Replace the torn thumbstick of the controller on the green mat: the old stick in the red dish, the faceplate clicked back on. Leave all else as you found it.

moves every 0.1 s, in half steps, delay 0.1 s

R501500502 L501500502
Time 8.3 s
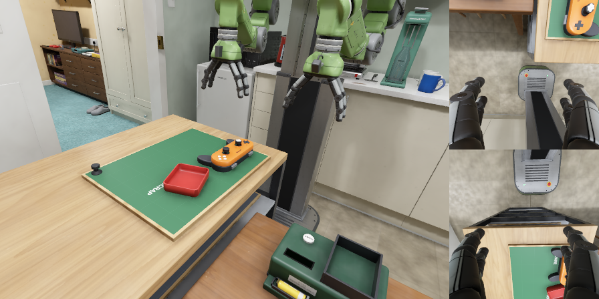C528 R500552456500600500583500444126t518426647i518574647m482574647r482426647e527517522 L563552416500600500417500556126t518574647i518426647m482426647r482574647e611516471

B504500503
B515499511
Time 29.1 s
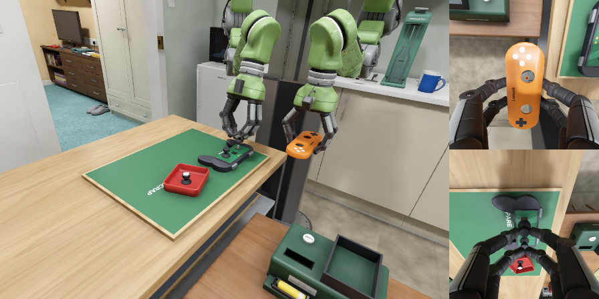C528 R510567399485596477583500444013t518486647i518516647m482508644r482494644e512535485 L554568393500600500417500555049t518532646i518467646m482467646r482533646e601523452

Rt500504498i500494498m500501500r500499500
Rt500503499i500495499m500502501r500498501
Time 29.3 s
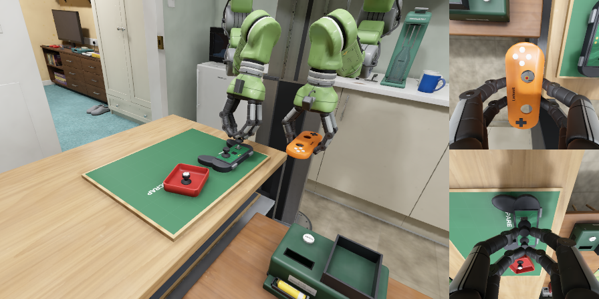C528 R510567399485596477583500444014t518486647i518516647m482509644r482494644e512535485 L554568393500600500417500555049t518532646i518467646m482467646r482533646e601523452

Ri500496499m500503501r500497501
Rt500503499
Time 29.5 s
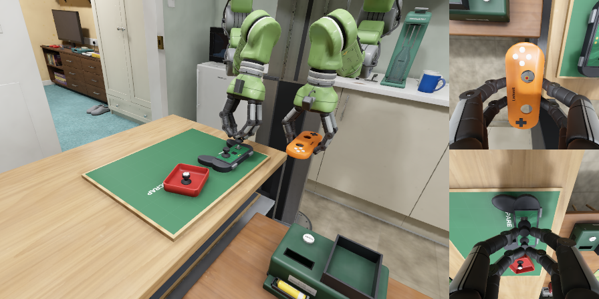C528 R510567399485596477583500444014t518486647i518516647m482510645r482493645e512535485 L554568393500600500417500555049t518532646i518467646m482467646r482533646e601523452

R500504500m500502501r500498501
R498512501t500502499i500496499r500498501
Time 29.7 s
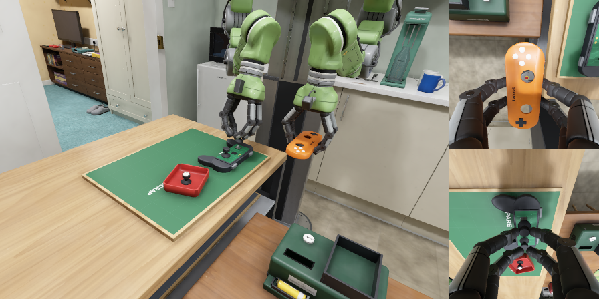C528 R510568399485596477583500444014t518486647i518516647m482512645r482491645e512535485 L554568393500600500417500555049t518532646i518467646m482467646r482533646e601523452

R498516501m500501501
R500516500i500497499
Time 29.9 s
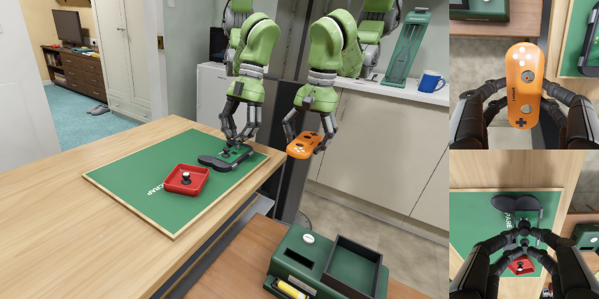C528 R509569399484596477583500444015t518486647i518516647m482512646r482490646e512536485 L554568393500600500417500555049t518532646i518467646m482467646r482533646e601523452

R501514502
R499512503t500503499i500496499
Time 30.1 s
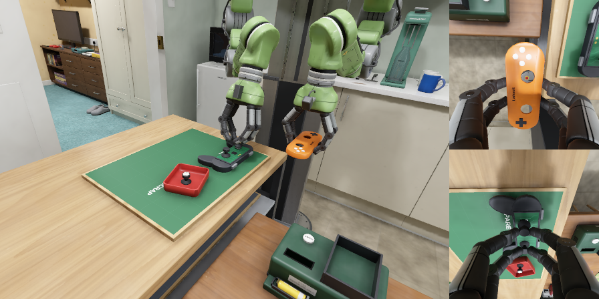C528 R509571399484596477583500444015t518486647i518516647m482513646r482490646e512537485 L554568393500600500417500555049t518532646i518467646m482467646r482533646e601523452

Ri500495498m500499499r500501499
R501500502
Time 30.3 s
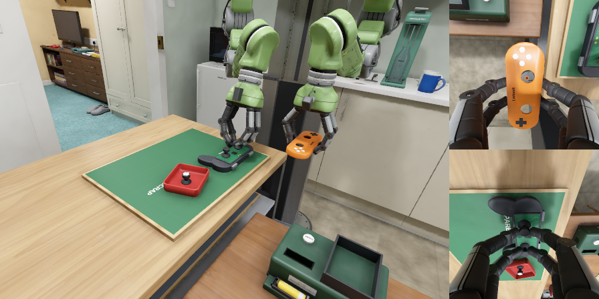C528 R509572399485596477583500444014t518486647i518516647m482513646r482490646e512537486 L554568393500600500417500555049t518532646i518467646m482467646r482533646e601523452

hold
Rt500505498i500493498m500497499r500503499
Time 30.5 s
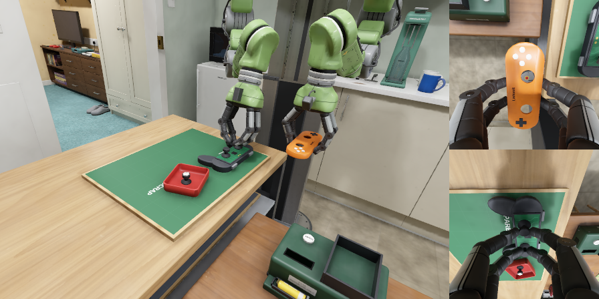C528 R509572399484596477583500444014t518486647i518516647m482512645r482491645e512537486 L554568393500600500417500555049t518532646i518467646m482467646r482533646e601523452

Rm500497499r500503499
R501500502t500502500i500498500m500499500r500501500
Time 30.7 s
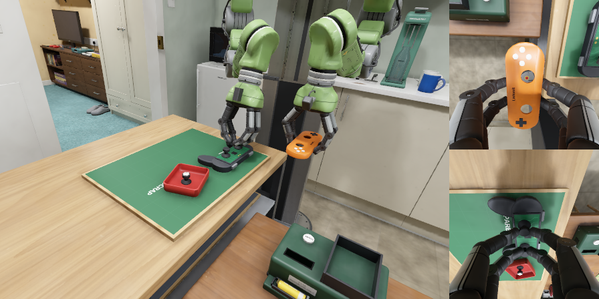C528 R509572399485596477583500444014t518486647i518516647m482510645r482493644e512537486 L554568393500600500417500555049t518532646i518467646m482467646r482533646e601523452

R501502502t500499500i500501500m500502500r500498500
Rt500498500i500501500m500504501r500496501
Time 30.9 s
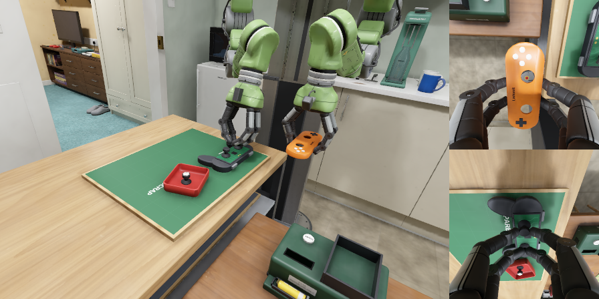C528 R509572399485596477583500444015t518485647i518516647m482510645r482493644e512537486 L554568393500600500417500555049t518532646i518467646m482467646r482533646e601523452

R499502503t500498500i500502500m500504501r500496501
R499500503t500497500i500503500m500504501r500496501
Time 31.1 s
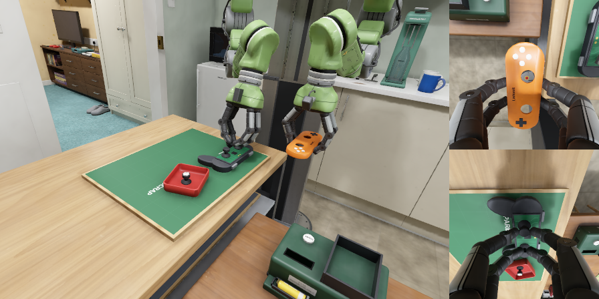C528 R509572399485596477583500444017t518484647i518517647m482513645r482490645e512537486 L554568393500600500417500555049t518532646i518467646m482467646r482533646e601523452

R499492503t500494500i500506500m500507501r500492501 L497498502
R499462503t500490500i500511500m500513501r500486501 L470498505
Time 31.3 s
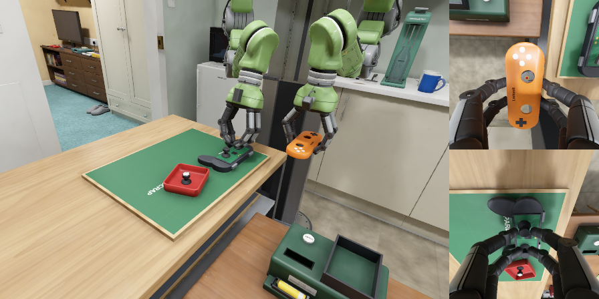C528 R509572399485596477583500444022t518482647i518520647m482515646r482487646e512537486 L554568393500600500417500555049t518532646i518467646m482467646r482533646e600523451

R496434509t500486500i500515500m500517501r500481501 L439498505
R482434539t500484499i500517499m500519500r500479500 L417496507
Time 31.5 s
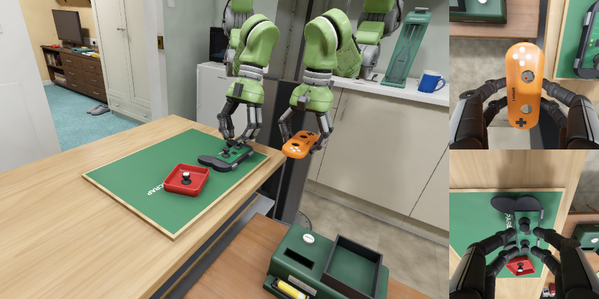C528 R509565400484596477583500444038t518474647i518527647m482524647r482478646e512535485 L548568393500600500417500556049t518532646i518467646m482467646r482533646e598523448

R466450570i500511499r500485500 L406496509
R457466590r500491500 L400496510498502501500
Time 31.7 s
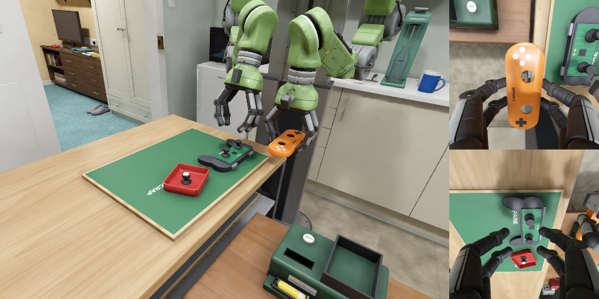C528 R506559406485596477583500444056t518464646i518537647m482535647r482466646e511533490 L538568394501600500417500556049t518532646i518467646m482467646r482533646e593524444

R454478597t500498500 L400496510
R459486589 L402496509
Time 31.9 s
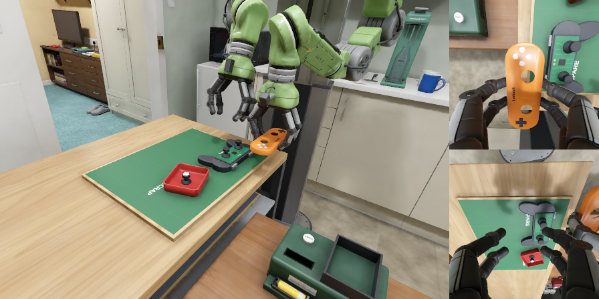C528 R501557417485596476583499444060t518462646i518538646m482537646r482463646e511532500 L527567394501600500417501556049t518532646i518467646m482467646r482533646e586523440

R465488573 L406498509
R474492554 L423508505
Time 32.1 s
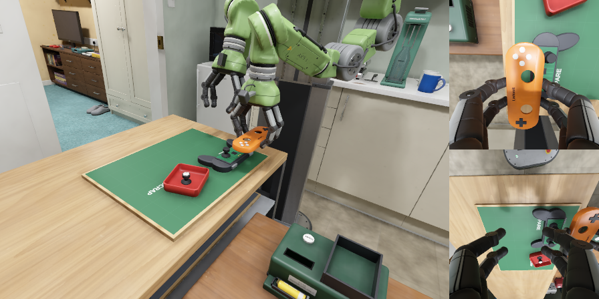C528 R497555425485596476583499444060t518462646i518538646m482538646r482463647e512531507 L517567395501600499417501556049t518532646i518467646m482467646r482533646e579523437

R484496536 L446518503
R494498518 L472524501
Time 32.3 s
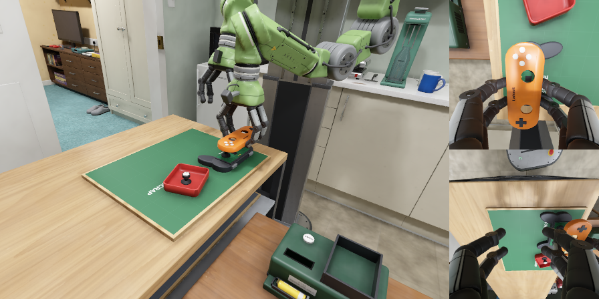C528 R495555429485596477583499444060t518462646i518538646m482538646r482462647e513530511 L510569396501600499417501556049t518532646i518467646m482467646r482533646e574523435

R500500507 L494522501
L503514501
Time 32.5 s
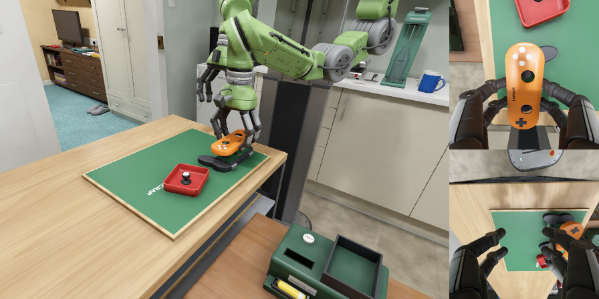C528 R494555429485596477583500444060t518462646i518538646m482538646r482462647e513530511 L509572396501600500417501556049t518532646i518467646m482467646r482533646e573524435

hold
L503500501501500502500
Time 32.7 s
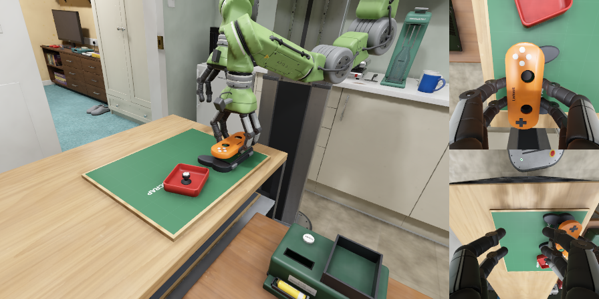C528 R494555429485596477583500444060t518462646i518538646m482538646r482462647e513530511 L509573396500600499417500556049t518532646i518467646m482467646r482533646e574525435

hold
L501498502
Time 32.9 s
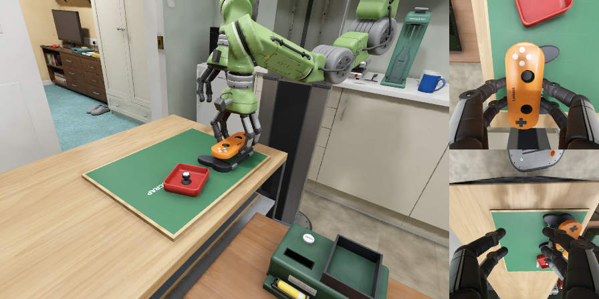C528 R494555429485596477583500444060t518462646i518538646m482538646r482462647e513530511 L509573396500600500417500556049t518532646i518467646m482467646r482533646e574525435

hold
hold
R503498501
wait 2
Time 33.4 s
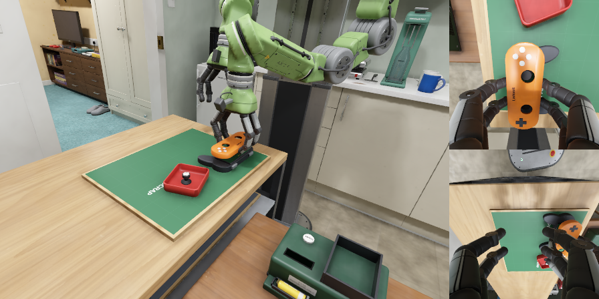C528 R494555429485596477583500444060t518462646i518538646m482538646r482462647e513530511 L509573396500600500417500556049t518532646i518467646m482467646r482533646e574525435

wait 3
L504500502
L507502503
L504504502
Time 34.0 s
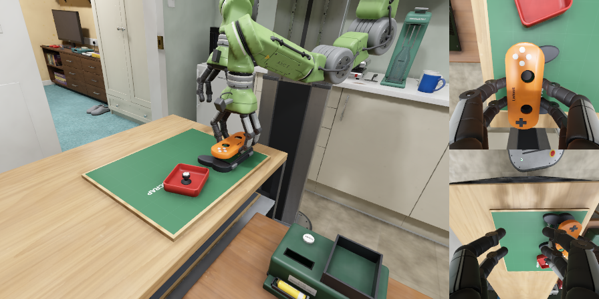C528 R494555429485596477583500444060t518462646i518538646m482538646r482462647e513530511 L509573396500600500417500556049t518532646i518467646m482467646r482533646e574525435

L503506501
R503500501 L501510502
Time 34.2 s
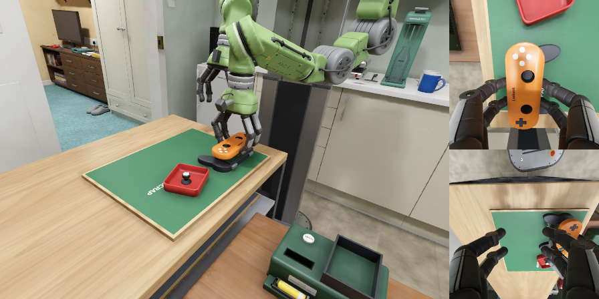C528 R494555429485596477583500444060t518462646i518538646m482538646r482462647e513530511 L509574396500600500417500556049t518532646i518467646m482467646r482533646e574526435

L501512502
L501508502
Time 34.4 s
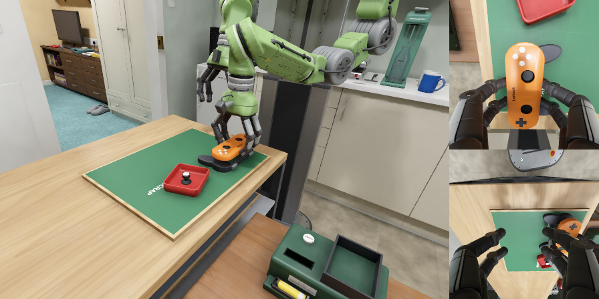C528 R495555429485596477583500444060t518462646i518538646m482538646r482462647e513530511 L509575396500600500417500556049t518532646i518467646m482467646r482533646e574526435

hold
hold
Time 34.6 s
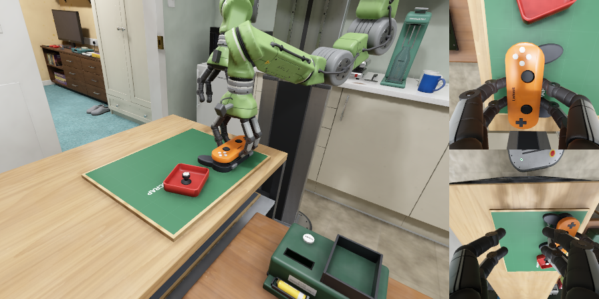C528 R495555429485596477583500444060t518462646i518538646m482538646r482462647e513530511 L509576396500600500417500556049t518532646i518467646m482467646r482533646e574526435

L503506501
L503514501
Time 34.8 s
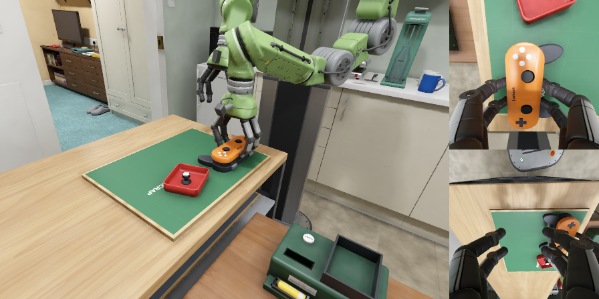C528 R495555429485596477583500444060t518462646i518538646m482538646r482462647e513530511 L509576396500600500417500556049t518532646i518467646m482467646r482533646e575527435

L501520502
L501522502500498500500
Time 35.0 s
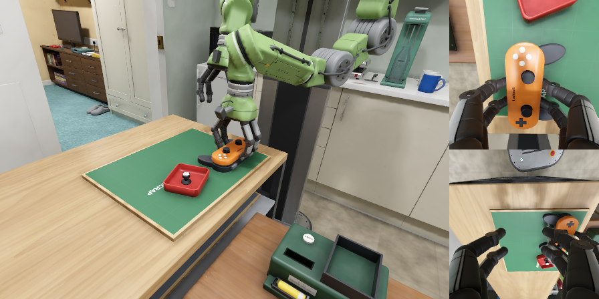C528 R495555429485596477583500444060t518462646i518538646m482538646r482462647e513530511 L509578396500600500417500556049t518532646i518467646m482467646r482532646e575527435

L502524503
L504532502
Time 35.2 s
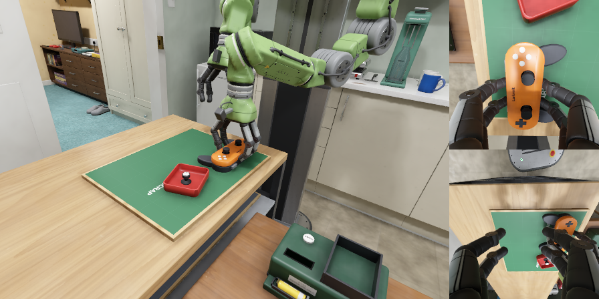C528 R495555429484596477583500444060t518462646i518538646m482538646r482462647e513530511 L509578396499600499417500556049t518532646i518467646m482467646r482532646e574528435

L504536502
L504540502
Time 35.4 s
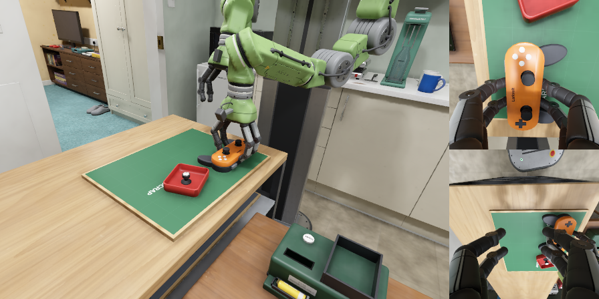C528 R495555430484596477583500444060t518462646i518538646m482538646r482462647e513530511 L509579396499600499417500556049t518532646i518467646m482467645r482532645e574528435

L504542502
L504540502
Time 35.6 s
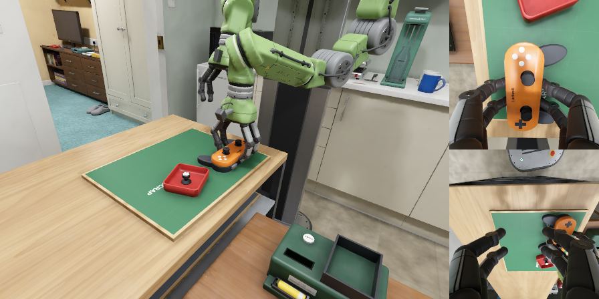C528 R495555430484596477583500444060t518462646i518538646m482538646r482462647e513530511 L509579396498600498417500556049t518531645i518466646m482466645r482531645e575528435

L504526502
L504510502
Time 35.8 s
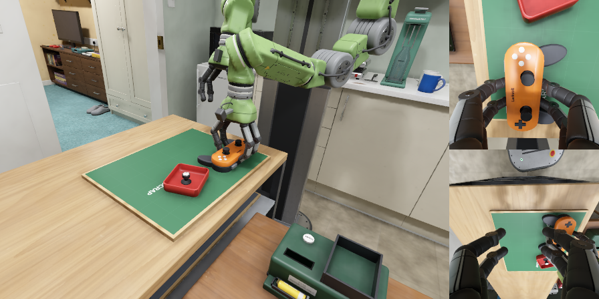C528 R495555430484596477583500444060t518462646i518538646m482538646r482462647e513530511 L509579396499600498417500556049t518531645i518466646m482466645r482531645e574528435

L504498502
L504490502
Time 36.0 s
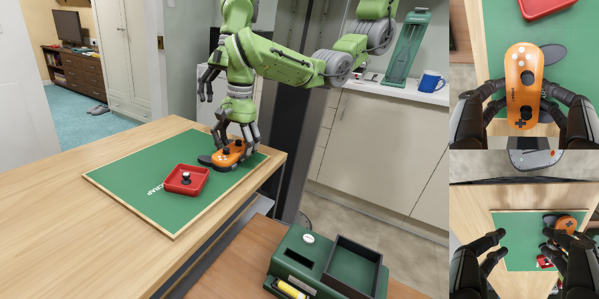C528 R495555429485596477583500444060t518462646i518538646m482538646r482462647e513531511 L509578396500600500417500556049t518532645i518467646m482467645r482532646e575528435

L504490502
hold
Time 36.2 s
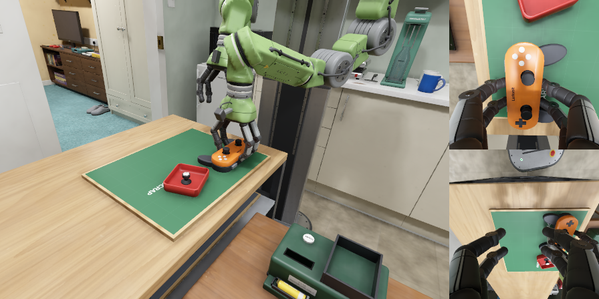C528 R494555429485596477583500444060t518462646i518538646m482538646r482462647e513530511 L509578396500600500417500556049t518532645i518467646m482467645r482532646e575527435

L502494503
R504498502
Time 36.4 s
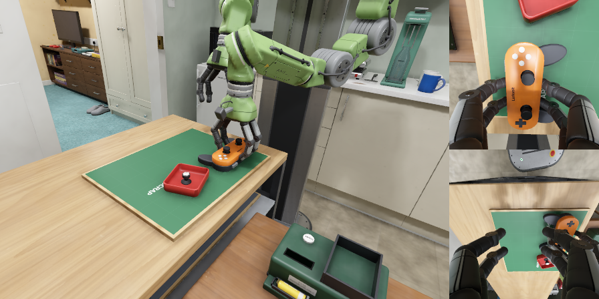C528 R495555429485596477583500444060t518462646i518538646m482538646r482462647e513530511 L509577396500600500417500556049t518532645i518467646m482467645r482532646e575527435

L500498500t500478494i500533489m500533490r500468489
L502502499t500492499i500512498m500512498r500488498
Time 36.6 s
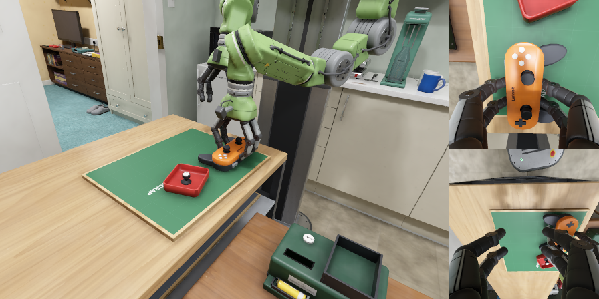C528 R495555429485596477583500444060t518462646i518538646m482538646r482462647e513530511 L509577396500600500417500556049t518532646i518467646m482467646r482532646e574527435

L503502501t500501500i500500501m500499500r500500501
L501502502t500501500i500499500r500501500
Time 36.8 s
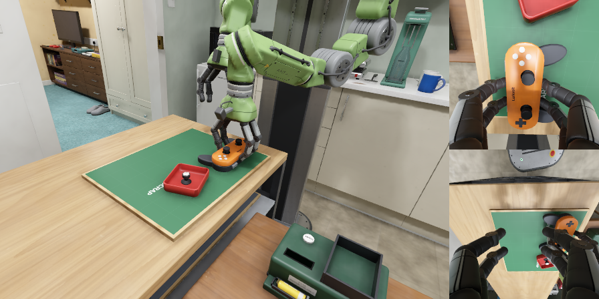C528 R495555429485596477583500444060t518462646i518538646m482538646r482462647e513530511 L509578396500600500417500556052t518533646i518466647m482465646r482533646e575527435

Lt500501500i500499500m500499500r500501500
Lt500502500i500499500m500499500r500501500
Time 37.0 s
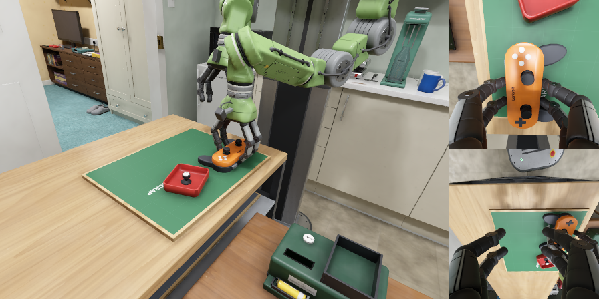C528 R495555429485596477583500444060t518462646i518538646m482538646r482462647e513530511 L509578396500600500417500556055t518534646i518464647m482464646r482534646e575527435

L503498501t500505500i500495500m500495500r500506500
L503496501t500511500i500488500m500488500r500512500
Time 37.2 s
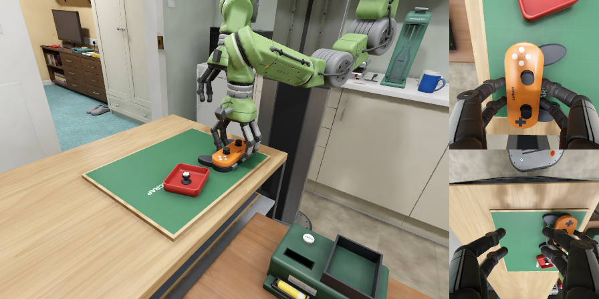C528 R495555429485596477583500444060t518462646i518538646m482538646r482462647e513530511 L509578396500600500417500556057t518536646i518463647m482463646r482535647e575527435

L501492502t500516501i500484500m500484501r500516500
L501470502t500518501i500483500m500482501r500518500
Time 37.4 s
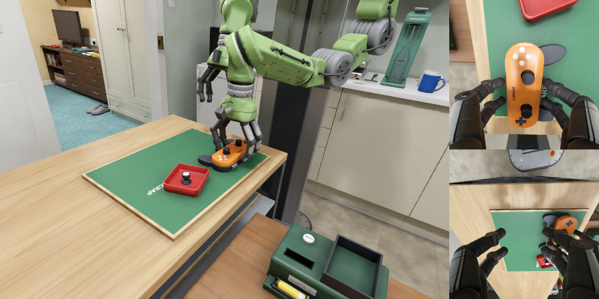C528 R495555429485596477583500444060t518462646i518538646m482538646r482462647e513530511 L509577396500600500417500556075t518545646i518454647m482454646r482544647e575527435

L504444502t500515500i500486500m500486500r500515500
Re500492504 L509424506r500510500e497486499
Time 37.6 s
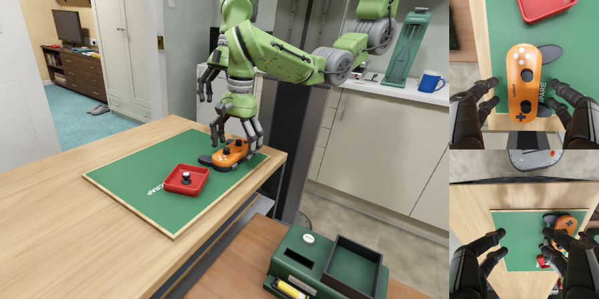C528 R495555429485596477583500444060t518462646i518538646m482538646r482462647e513530511 L509572396500600500417500556096t518556647i518444647m482444647r482555647e574525435

L516414511
L529418520
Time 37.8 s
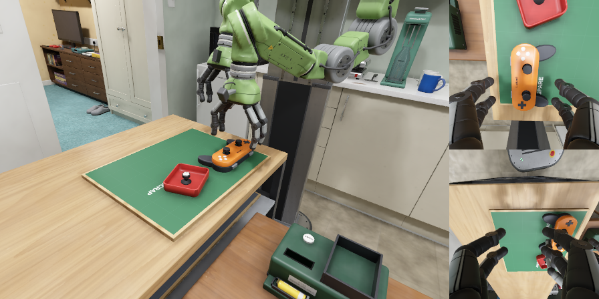C528 R495555429485596477583500444060t518462646i518538646m482538646r482462647e513529512 L511563397499600500417500556103t518559647i518441647m482440647r482559647e574523435

L541426524
L542440526
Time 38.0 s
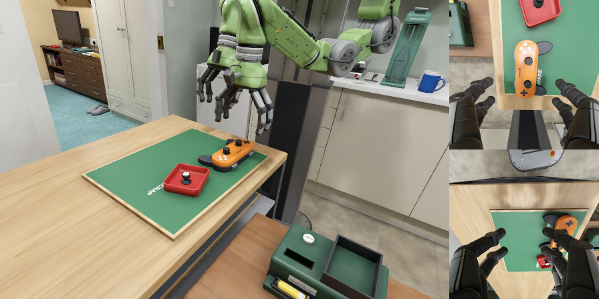C528 R495555429485596477583500444060t518462646i518538646m482538646r482462647e513529512 L515554399499600500417499556104t518560647i518440647m482440647r482559647e577518437

L538454523
L528470518
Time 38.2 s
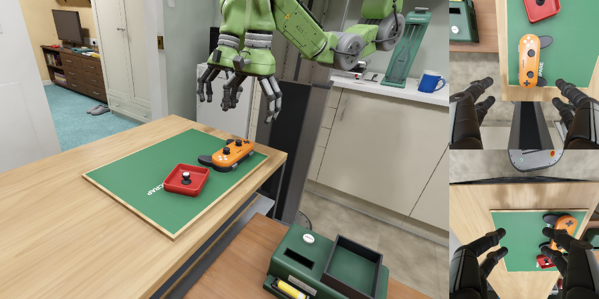C528 R495555429485596477583500444060t518462646i518538646m482538646r482462647e513529512 L519549402499600500417499555104t518560646i518440647m482440647r482560647e581514439

L519480512
hold
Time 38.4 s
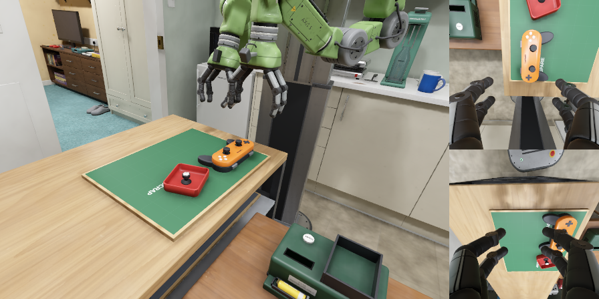C528 R495555429485596477583500444060t518462646i518538646m482538646r482462647e513529512 L521547403499600500417499556104t518560646i518440647m482440647r482560647e583512440

L504498502
hold
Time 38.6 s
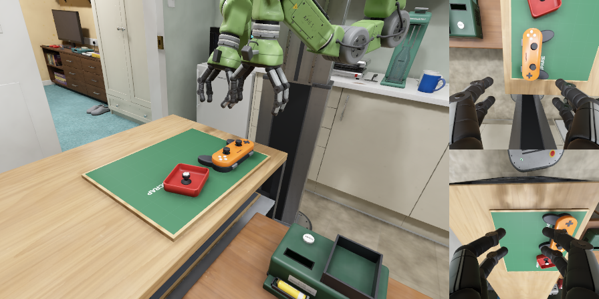C528 R495555429485596477583500444060t518462646i518538646m482538646r482462647e513529512 L521547403500600500417500555104t518560646i518440647m482440647r482560647e583512440

hold
hold
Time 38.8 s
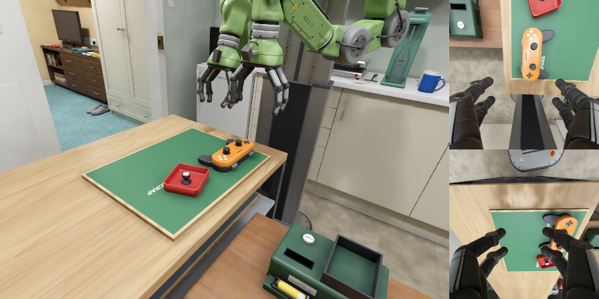C528 R495555429485596477583500444060t518462646i518538646m482538646r482462647e513529512 L521547403500600500417500556104t518560646i518440647m482440647r482560647e583512440

hold
hold
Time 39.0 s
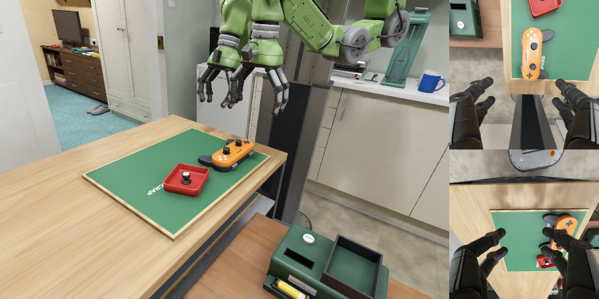C528 R495555429485596477583500444060t518462646i518538646m482538646r482462647e513529512 L521547403500600500417500556104t518560646i518440647m482440647r482560647e583512440

hold
hold
